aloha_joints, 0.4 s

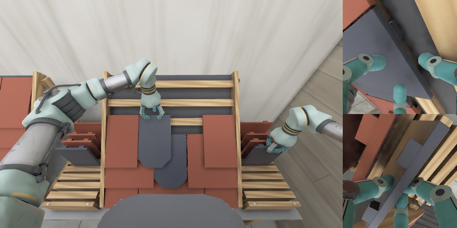R joints 67 70 -78 84 -125 95 -15, 458 -520 971, 0 0 -100, -100 0 0, 5, tips 0 -16 146, 5 5 145, -6 6 144. L joints 87 22 -78 87 -139 119 22, 568 87 1118, 10 -2 -100, 100 -1 10, 45, tips 0 35 148, 25 -14 147, -25 -14 147. Torso joints 496. Base. Head 0 42. Camera 113 -5 1538, 74 0 -67, 0 -100 0
[1.518, 0.390, -1.369, 1.513, -2.417, 2.074, 0.390, 0.32, 0.000, 0.035, 0.148, 0.025, -0.014, 0.147, -0.025, -0.014, 0.147, 1.163, 1.230, -1.361, 1.470, -2.189, 1.655, -0.265, 0.03, 0.000, -0.016, 0.146, 0.005, 0.005, 0.145, -0.006, 0.006, 0.144, 0.496, 0.000, 0.000, 0.000, 0.002, 0.734]

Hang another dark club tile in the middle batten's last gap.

[1.552, 0.538, -1.355, 1.656, -2.376, 2.131, 0.360, 0.29, 0.000, 0.030, 0.147, 0.025, -0.014, 0.147, -0.024, -0.014, 0.147, 1.321, 1.270, -1.361, 1.533, -2.239, 1.859, -0.336, 0.17, 0.000, 0.011, 0.129, -0.020, -0.017, 0.120, 0.020, -0.012, 0.120, 0.497, 0.000, 0.000, 0.000, 0.003, 0.734]
